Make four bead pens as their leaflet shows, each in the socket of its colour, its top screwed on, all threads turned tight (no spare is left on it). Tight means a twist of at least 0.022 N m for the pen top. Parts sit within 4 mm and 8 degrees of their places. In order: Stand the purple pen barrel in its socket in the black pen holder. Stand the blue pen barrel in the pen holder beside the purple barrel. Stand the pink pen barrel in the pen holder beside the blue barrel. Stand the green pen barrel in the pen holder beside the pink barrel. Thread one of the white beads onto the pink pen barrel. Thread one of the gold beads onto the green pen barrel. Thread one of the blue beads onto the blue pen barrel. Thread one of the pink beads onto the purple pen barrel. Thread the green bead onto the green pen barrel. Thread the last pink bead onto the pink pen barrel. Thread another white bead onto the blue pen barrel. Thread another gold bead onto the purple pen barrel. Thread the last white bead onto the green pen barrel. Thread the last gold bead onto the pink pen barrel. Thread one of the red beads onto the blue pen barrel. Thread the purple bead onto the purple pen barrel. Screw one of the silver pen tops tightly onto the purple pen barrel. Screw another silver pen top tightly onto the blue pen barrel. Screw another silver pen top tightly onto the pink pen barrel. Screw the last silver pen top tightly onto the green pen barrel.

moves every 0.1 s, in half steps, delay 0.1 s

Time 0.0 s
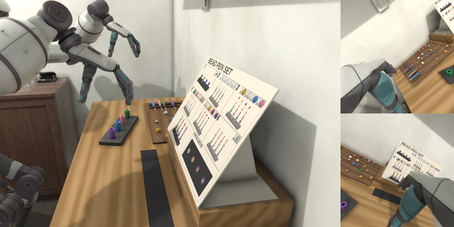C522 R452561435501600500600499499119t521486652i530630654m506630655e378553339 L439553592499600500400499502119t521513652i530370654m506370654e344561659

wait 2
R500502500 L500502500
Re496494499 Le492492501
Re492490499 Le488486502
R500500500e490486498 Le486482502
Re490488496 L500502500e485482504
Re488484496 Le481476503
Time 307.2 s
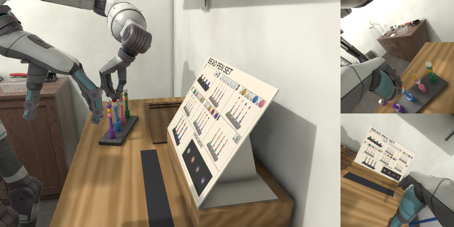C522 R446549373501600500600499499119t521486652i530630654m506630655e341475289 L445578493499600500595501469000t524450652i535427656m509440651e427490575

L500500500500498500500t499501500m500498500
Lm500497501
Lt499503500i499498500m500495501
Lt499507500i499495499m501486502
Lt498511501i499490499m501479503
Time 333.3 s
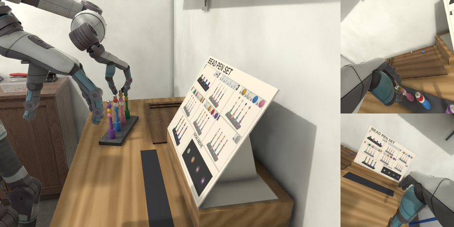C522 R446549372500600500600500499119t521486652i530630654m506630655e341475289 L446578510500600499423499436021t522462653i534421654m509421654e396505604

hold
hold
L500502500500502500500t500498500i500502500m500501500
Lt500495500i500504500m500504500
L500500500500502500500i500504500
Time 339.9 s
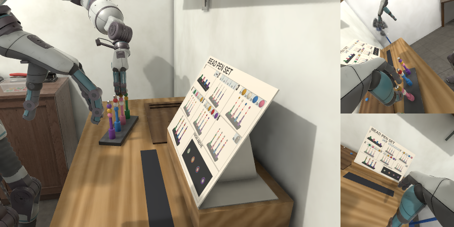C522 R446549373501600500600499499119t521486652i530630654m506630655e341475289 L447578511498600501468498595021t521463653i534421654m509421655e381475620

L496498499498448498500
L496498497498450498500
L498500498500450498500
L498500498500446498500
L498500498500438498500
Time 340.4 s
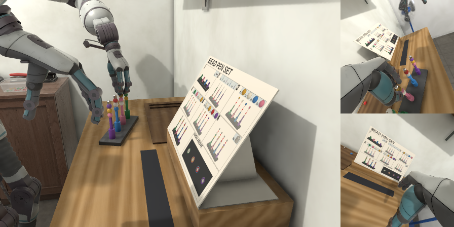C522 R446549373501600500600499499119t521486652i530630654m506630655e341475289 L446578511498600500429498570021t521463653i534421654m509421655e375481622

L498500498500432498500
L500500498503424496500
L500500498503414496500e541546472
L501500496502404498500
L501500494502398498500e581560440
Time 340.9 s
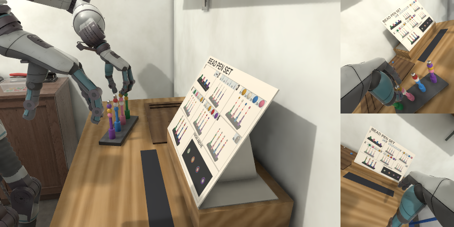C522 R446549373501600500600499499119t521486652i530630654m506630655e341475289 L446578511498600499400498509021t521463653i534421654m509421655e382492617

L501498494504400499500
L501498494504408499500e581558426
L499500496504428501500
L498500498506462501500
L498502500506488501500
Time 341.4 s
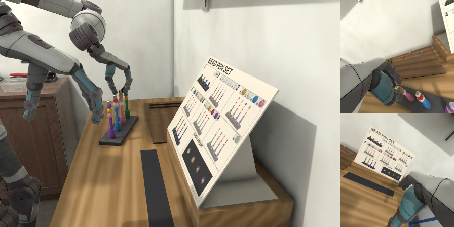C522 R446549372501600500600499499119t521486652i530630654m506630655e341475289 L446578510499600498422498437021t521463653i534421654m509421655e397505603

hold
hold
L500500500500502500500t500498500i500502500m500503500
Lt500495500i500505500m500505500
L500500500500504500500m500505500
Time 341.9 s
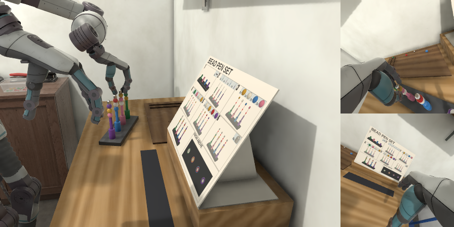C522 R446549373501600500600499499119t521486652i530630654m506630655e341475289 L446578510499600500423500436019t521462653i534422655m509423655e397505603

Lt500496500i500505500m500505500
L500500500500504500500t500496500i500505500m500505500
L500500500500508500500t500496500i500505500m500506500
L500500502500534500500t500496500i500505500m500506500
L500500502500562500500t500501500i499506500m500506500e455458549
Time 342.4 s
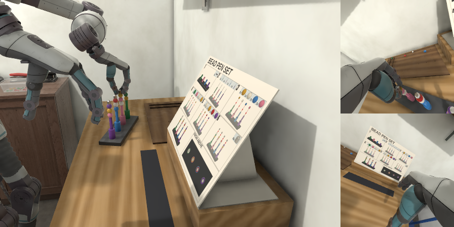C522 R446549373501600500600499499119t521486652i530630654m506630655e341475289 L446578510499600500419500441005t522456653i534430655m509431655e395503605

L497500504500586500500t500496499i499502499m500501499
L497500504498598502500t500491497i499502498m500502498
L497500506496600501500t501486495i499503498m499503497e419436562
L499500504496598499500t501488496
L502498502496588499500i499506498m500505498
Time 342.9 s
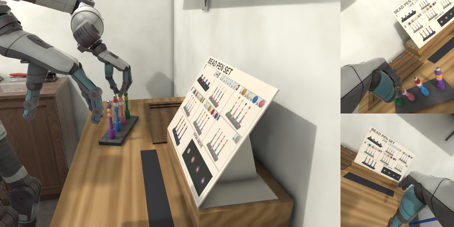C522 R446549373501600500600499499119t521486652i530630654m506630655e341475289 L446578511499600502401498517001t522453652i534431655m509432654e379489619

L502498502496576501500m500505498
L502498502496570501500e488458512
L502500502496562501500
L504498503496554501500
L504498503498552502500
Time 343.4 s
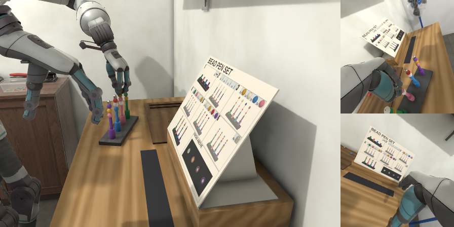C522 R446549373501600500600499499119t521486652i530630654m506630655e341475289 L446578511500600501432499573000t523453652i534432654m509433654e376479622

L504500501498550502500e531460487
L504500501500550502500
L504498501500550502500
L500502500500550502500e522514487
L502500500500552502500
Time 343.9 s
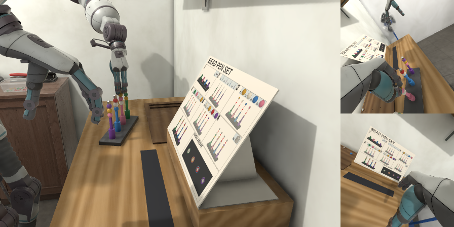C522 R446549373500600500600500499119t521486652i530630654m506630655e341475289 L447578511500600501471499596000t523453652i534432654m509434654e383474619

L502502500500558502500
L504498499500568502500
L503500496500576502500
L503500496502588502500
L503500496502598502500e583510439
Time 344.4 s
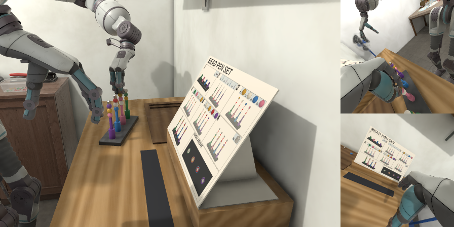C522 R446549373501600500600499499119t521486652i530630654m506630655e341475289 L447578511500600500530500595000t523453652i534432654m509434654e394480612

L503500496502604502500
L503500496502604502500e590500424
L501502496504606503500
L503500496504606501500e580492422
L501500496504606501500
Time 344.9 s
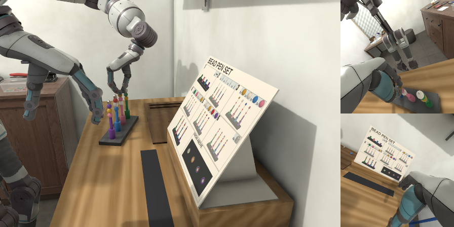C522 R446549373501600500600499499119t521486652i530630654m506630655e341475289 L447578511500600498595501532000t523452652i534432654m509434654e414481594

L501498496504604501500e560486429
L501498496504596501500
L500498498504584499500e539482450
L498502500504556499500
hold
